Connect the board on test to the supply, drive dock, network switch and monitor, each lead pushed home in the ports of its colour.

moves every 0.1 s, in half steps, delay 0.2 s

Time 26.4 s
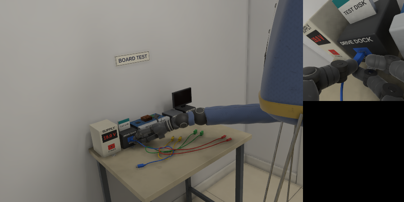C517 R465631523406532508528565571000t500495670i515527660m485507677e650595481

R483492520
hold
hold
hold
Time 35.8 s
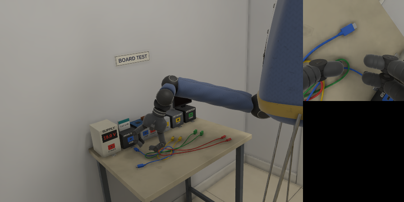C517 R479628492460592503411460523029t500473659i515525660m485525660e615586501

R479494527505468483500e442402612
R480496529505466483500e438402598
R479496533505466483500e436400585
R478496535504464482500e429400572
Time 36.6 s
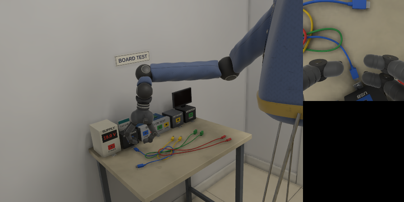C517 R470628506484599497405484475029t500473659i515525660m485525660e588546536

R477512533505464483500e419428510
R482520524504474487500e435446500
R488524517503482490500e449460496
R493518510504488495500e463470497
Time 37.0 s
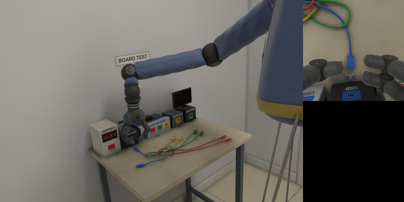C517 R466632513498600499413497451029t500473659i515525660m485525660e571530539

R497510501
hold
hold
R501496498
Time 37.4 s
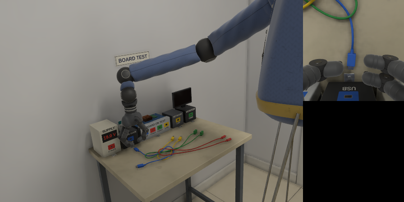C517 R464635515500600500416500446029t500473659i515525660m485525660e567526539

R503508499500502500500e494498498
R507530498500504500500e492494500
R508540496500504500500e489490501
R505538497500502500500e485486500
R501526498e486488498
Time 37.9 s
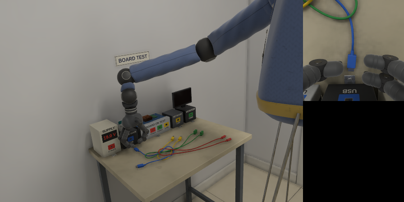C517 R465639515500600500415500447029t500473659i515525660m485525660e566525539

R501518498e490496497
R501508496e497504497
R501502498
hold
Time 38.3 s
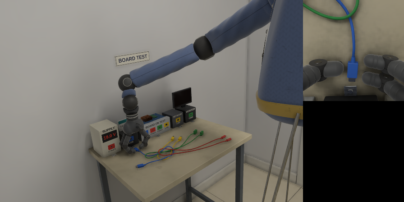C517 R465645515501600500415500448029t500473659i515525660m485525660e565524539

hold
Rm500501500
Rt500505500i500495500m500495500
hold
Rt500505500i500495500
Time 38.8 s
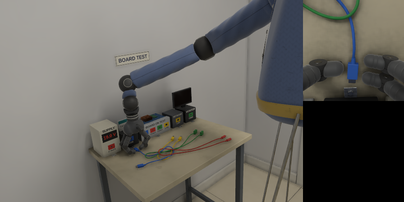C517 R465645515500600500415500448028t500473659i515525660m485524660e565524539

Rt500503500i500495500m500495500
Rt500503500i500495500m500495500
Rt500503500i500495500m500495500
Rt500504500i500495500m500495500
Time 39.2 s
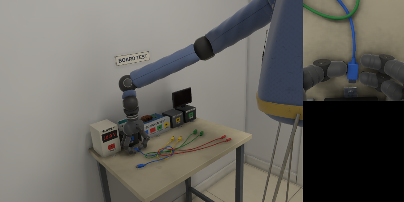C517 R465645515500600500415500448016t500479659i515518660m485518660e565524539

Rt500499500i500495500m500501500
Ri500495500
Rt500500499i500500499m500499500
Rt500504498i500499499m500496499
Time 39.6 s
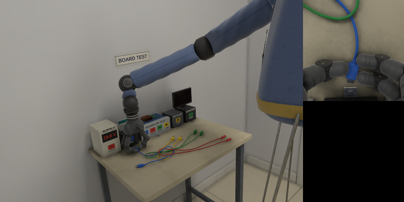C517 R465645515500600500415500448011t500480659i515512660m485516660e565524539

Rt500506497i500498498m500495498
Rm500495498
Rt500505498i500497498
Rt500505498
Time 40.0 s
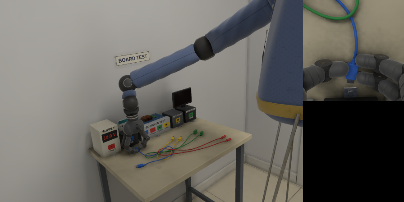C517 R465645515500600500415500448009t500482658i515512659m485515660e565524539

Ri500496499
Rm500495498
R503490497t500507497i500495498m500494498
R507480498t500508496i500494497m500493497
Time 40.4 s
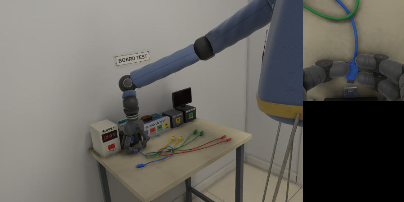C517 R465645515500600500415500448009t500482658i515512659m485515660e565524539

R516468501500496500500e511476518
R534458506502492501500t500508496m500492497e521452534
R555456524502488501500t500509496i500493497e542448545
R575460547502482501500m500492496
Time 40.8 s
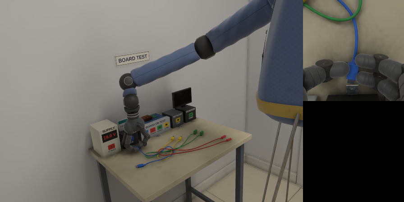C517 R468641516500600500416500446008t500482658i515511660m485515660e568518543

R579470563502480501500t500510495m500491496
R563480566501480503500i500492496
R538494558500486500500
R513506544500492500500
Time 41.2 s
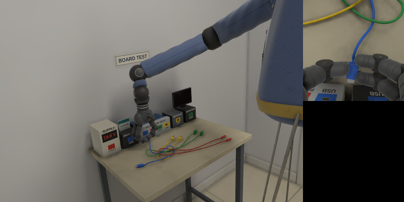C517 R482634526498600502423500436008t500483659i515511660m485515660e583511553

R500508527501496498500
hold
hold
hold
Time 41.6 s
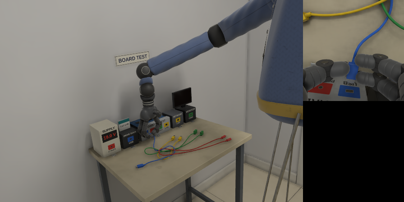C517 R485635535498600502427500432008t500483659i515511660m485515660e585511554

hold
R495498503
R487498508498502499500
R484496510
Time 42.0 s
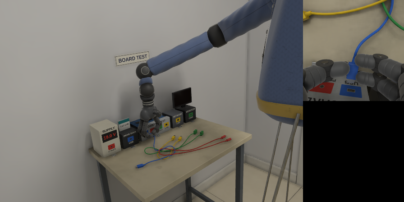C517 R485635535499600502427500432008t500483659i515511660m485515660e585511554

R489496509
R492496506
R494496505
R497496503
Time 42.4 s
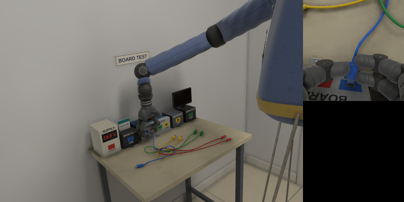C517 R482635537499600501426500432008t500483659i515511660m485515660e583511553

R497496503
hold
hold
hold
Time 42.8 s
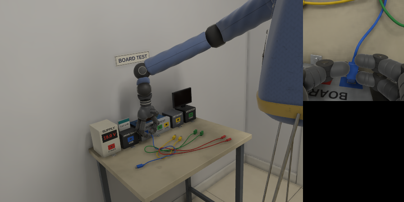C517 R482635538499600501426500432008t500483659i515511660m485515660e583511553

R497496501t500517490i500487493m500485492
Rt500524483i500481487m500479487
R497496501t500526481i500479486m500477486
R495496503
Rt500526481
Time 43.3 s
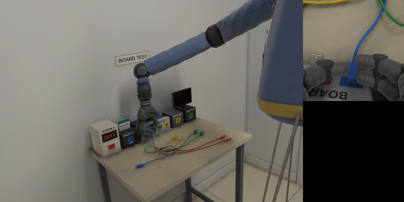C517 R482635538499600501426500432007t500483659i515511660m485515660e583511553

R495496503
Ri500478486m500476486
hold
hold
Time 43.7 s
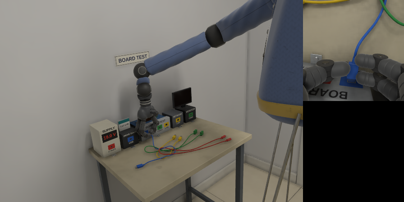C517 R482635538499600501426500432007t500483659i515511660m485515660e583511553

R494496505
R493496508
R491496510
R491496510
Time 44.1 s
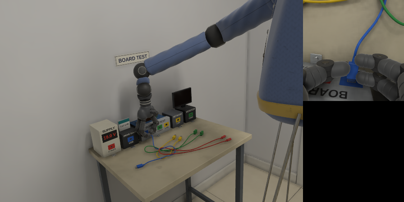C517 R481635539499600501426500432007t500483659i515511661m485515661e582511553

R490496512
R488496513
R487496515
R486494517
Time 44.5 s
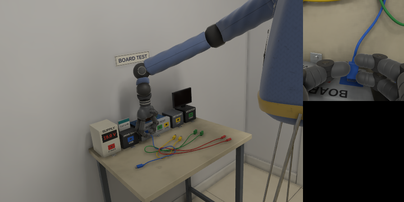C517 R481635539499600501426500432007t500483659i515510661m485515661e582511552

hold
hold
R493496508
R496496505
R497496503
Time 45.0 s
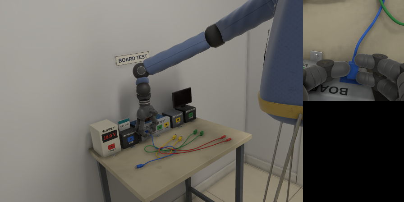C517 R481635540499600501427500432007t500483659i515510661m485515661e581511552

hold
hold
R497496501t500524483i500481487m500478487
R498496499t500512491i500494493m500490493
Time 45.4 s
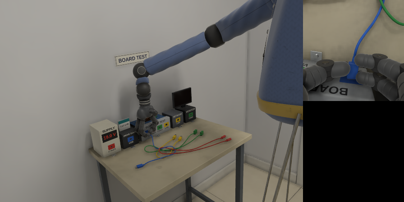C517 R481635540499600501427500432007t500483659i515510661m485515661e582511553

Rt500497498i500509498m500504498
Rt500491500i500514499m500510499
Rt500489501i500514501m500510500
Ri500508501m500510501
Rt500498500m500507501
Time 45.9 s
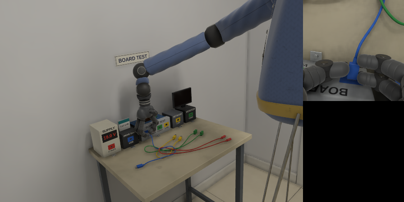C517 R481635540499600501427500432019t500478658i515520659m485520659e582511553

R499494497m500506501
R502488494e497492501
R505478491
R508470488m500499500
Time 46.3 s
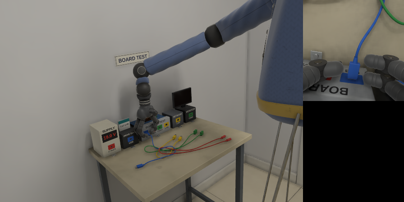C517 R481635539499600501426500432030t500474658i515525660m485528660e582510553

R512468483m500497500
R514464475500498500500m500496500
R513464464500492500500
R511470447500482500500e489466507
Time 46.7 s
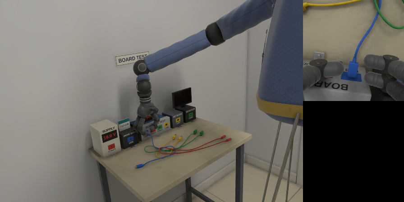C517 R482629537499600501426500432030t500474658i515525660m485527660e585507555

R506480428499470497500e474462502
R494492414499454497500e459478491
R484506405499442497500
R477510400501438498500
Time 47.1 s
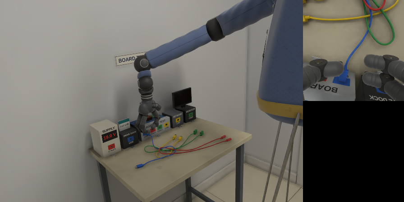C517 R484625525499600501439500421029t500474658i515525660m485525660e581501555

R475512400501436498500
R475512400498436499500
R479512399498438499500e441504469
R481510406500444500500
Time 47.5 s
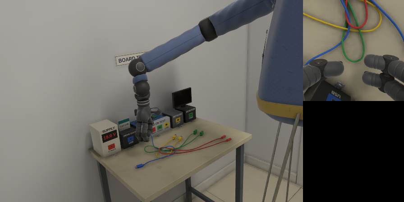C517 R480627505499600501480501402029t500474658i515525660m485525660e568502549

R483510415500448500500
R485512428500456500500
R488516439500464500500
R491520455500474500500
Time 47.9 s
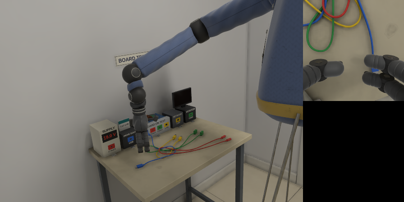C517 R476630486499600500520500402029t500474658i515525660m485525660e557503543

R495520469500482500500
R497512482
hold
hold
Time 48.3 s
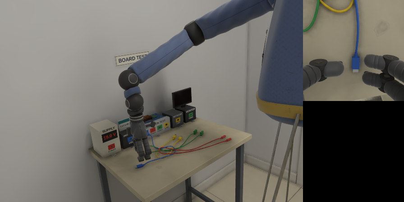C517 R474635478500600501537501407029t500474658i515525660m485525660e552505539

hold
R499520496498498499500
R497540495499496497500
R497544495
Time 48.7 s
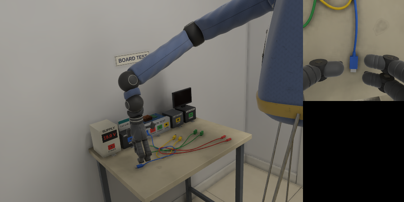C517 R474635478499600500537500407029t500474658i515525660m485525660e552506538

R497532497500498500500e493514489
R501522496
R501514496
R503506499
